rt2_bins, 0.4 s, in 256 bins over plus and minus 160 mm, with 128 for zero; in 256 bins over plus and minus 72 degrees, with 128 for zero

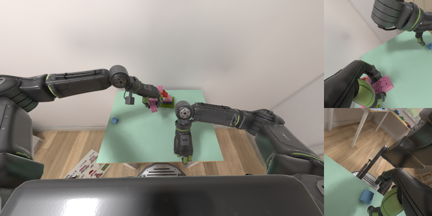R 220 -108 805, 0 -1 -100, -100 -3 0, 55, tips 15 12 124, 23 82 126, 6 81 125, -10 40 66, -21 39 60. L 426 40 896, -1 -2 -100, -27 96 -1, 26, tips 15 -26 124, 24 -67 125, 7 -67 125, -10 -42 56, -22 -42 51. Base. Head -1 55. Camera 95 -1 1346, 57 -1 -82, -2 -100 0

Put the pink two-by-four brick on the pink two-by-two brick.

0 128 128 128 128 128 128 110 128 128 128 128 128 128 128 128 128 128 128 128 128 128 128 183 115 146 128 128 188 226 128 128 128 128 128 128 128 128 128 128 128 128 128 128 128 128 128 128 128 128
